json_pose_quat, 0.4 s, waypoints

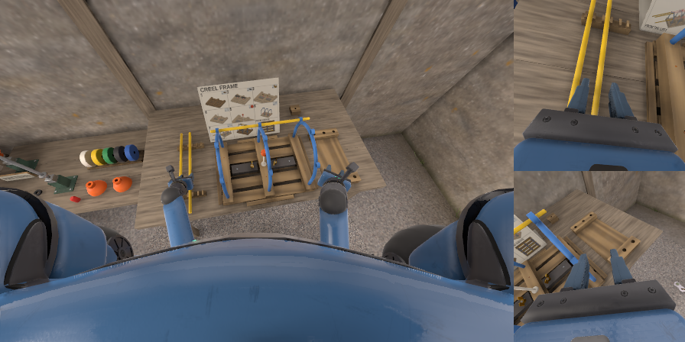R 408 -302 252, 72 -38 -57, -47 -88 0, 40. L 468 346 71, 70 12 -71, 17 -99 0, 38. Base. Head 0 63. Camera 93 0 874, 45 0 -89, 0 -100 0
{"right": {"position": [0.408, -0.302, 0.252], "rotation": [0.111, 0.860, -0.214, 0.449], "gripper": 0.040}, "left": {"position": [0.468, 0.346, 0.071], "rotation": [0.033, -0.921, -0.078, -0.381], "gripper": 0.038}, "base": [0.000, 0.000, 0.000], "head": [0.002, 1.099]}

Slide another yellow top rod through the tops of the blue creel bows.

{"right": {"position": [0.409, -0.302, 0.251], "rotation": [0.111, 0.862, -0.212, 0.448]}, "left": {"position": [0.479, 0.347, 0.035], "gripper": 0.000}, "base": [0.000, 0.000, 0.001], "head": [0.000, 1.100]}
